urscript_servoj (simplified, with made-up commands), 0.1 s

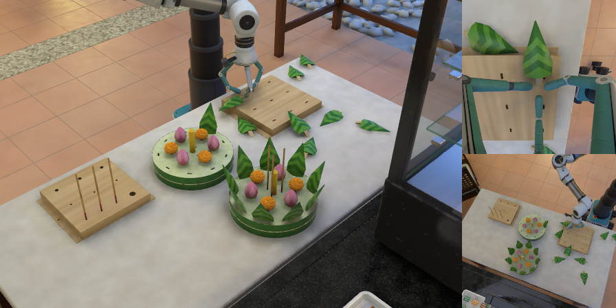R joints 68 54 -95 111 69 -73 -91, 506 -252 20, 0 1 -100, -88 48 1, 23, tips 0 -21 167, 16 9 167, -14 8 167. Torso joints 456. Base. Camera 1683 -1336 1056, -59 51 -62, 66 75 -1
servoj([1.1856, 0.9427, -1.6635, 1.9311, 1.2004, -1.2756, -1.5821])
rq_move(221)
set_thumb([0.000, -0.021, 0.167])
set_index([0.016, 0.009, 0.167])
set_middle([-0.014, 0.008, 0.167])
set_torso([0.456])
set_base([0.000, 0.000, 0.0000])

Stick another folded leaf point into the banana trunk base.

servoj([1.2091, 0.8457, -1.6449, 1.9534, 1.2101, -1.3507, -1.4698])
set_thumb([0.000, -0.018, 0.168])
set_middle([-0.015, 0.009, 0.168])
